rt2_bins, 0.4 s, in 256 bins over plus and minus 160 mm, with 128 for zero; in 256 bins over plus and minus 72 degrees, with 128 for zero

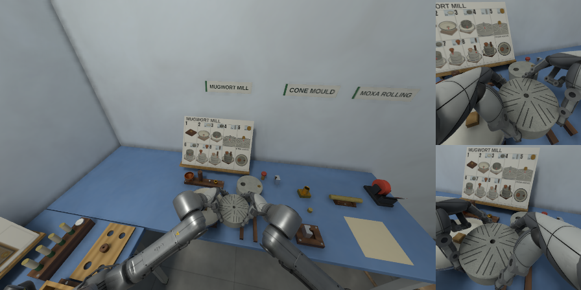R 514 -34 100, 3 52 -85, 100 -1 3, 104, tips 8 -14 131, 22 118 133, 4 107 135, -11 44 66. L 514 45 100, 2 -52 -85, -100 0 -3, 104, tips 9 11 132, 23 -113 134, 4 -104 135, -11 -46 60. Base. Camera 143 15 716, 80 13 -59, 16 -99 0

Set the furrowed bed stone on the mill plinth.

0 138 195 128 128 128 128 20 128 130 128 128 128 128 128 127 128 128 128 127 138 194 128 128 128 128 36 128 127 128 128 128 128 128 128 128 128 128 128 128 128 128
